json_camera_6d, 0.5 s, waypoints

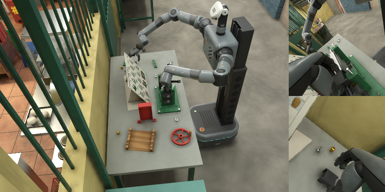R -91 -333 2363, 9 67 73, -100 8 5, 59, tips 17 9 123, 27 83 124, 6 86 124, -13 40 67. L 170 -62 1888, 9 67 73, 5 73 -68, 28, tips 16 -25 123, 26 -69 124, 6 -69 125, -14 -43 56. Base. Camera 1547, -9 -68 -73
{"right": {"position": [-0.091, -0.333, 2.363], "rotation": [0.021, 0.735, -0.678, -0.996, 0.075, 0.050], "gripper": 0.059, "thumb": [0.017, 0.009, 0.123], "index": [0.027, 0.083, 0.124], "middle": [0.006, 0.086, 0.124], "ring": [-0.013, 0.040, 0.067]}, "left": {"position": [0.170, -0.062, 1.888], "rotation": [0.995, -0.095, -0.033, 0.048, 0.733, -0.678], "gripper": 0.028, "thumb": [0.016, -0.025, 0.123], "index": [0.026, -0.069, 0.124], "middle": [0.006, -0.069, 0.125], "ring": [-0.014, -0.043, 0.056]}, "base": [0.000, 0.000, 0.000]}

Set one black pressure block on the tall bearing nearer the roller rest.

{"right": {"position": [-0.091, -0.330, 2.365], "rotation": [0.022, 0.735, -0.678, -0.996, 0.075, 0.050], "gripper": 0.047, "thumb": [0.017, 0.017, 0.123], "index": [0.027, 0.079, 0.124], "middle": [0.006, 0.079, 0.124], "ring": [-0.013, 0.040, 0.066]}, "left": {"position": [0.171, -0.061, 1.887], "rotation": [0.995, -0.095, -0.032, 0.049, 0.733, -0.678], "gripper": 0.013, "thumb": [0.020, -0.056, 0.112], "index": [0.025, -0.052, 0.120], "middle": [0.006, -0.054, 0.119], "ring": [-0.014, -0.043, 0.056]}, "base": [0.000, 0.000, 0.000]}
